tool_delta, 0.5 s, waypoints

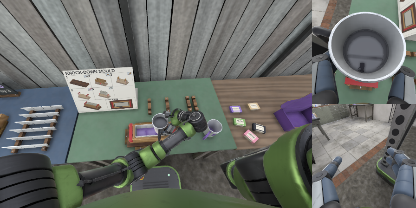R 585 756 -72, -56 34 -75, -80 0 60, 107, tips 0 -63 145, 12 61 147, -12 61 147. L 30 712 283, -66 74 -9, -11 3 99, 75, tips 0 48 145, 12 -45 146, -12 -44 147. Base. Camera 1704, 0 86 51, 100 0 0

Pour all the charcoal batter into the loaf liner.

R500500500500500500501t500499500i500501500m500501500 L476475468506464513486t500478498i500518498m500518498 B500499500
